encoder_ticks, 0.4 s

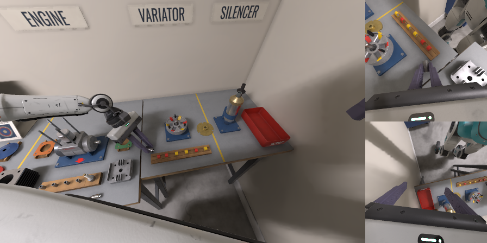R joints -9 130 29 102 -48 95 -152, 372 -347 1173, 0 0 -100, 0 100 0, 128. L joints 89 67 -114 109 -68 54 -73, 378 221 839, -9 -49 -87, -98 18 0, 19. Torso joints 369. Base. Head 11 49. Camera 146 15 1335, 64 13 -76, 20 -98 0
1941,3527,2374,3212,1501,3124,316,128,3062,2816,755,3284,1279,2662,1216,19,369,0,0,2048,2178,2609

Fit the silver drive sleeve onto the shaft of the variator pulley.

1942,3526,2374,3212,1501,3124,316,128,3097,2831,773,3308,1282,2706,1248,11,369,0,0,2048,2177,2609
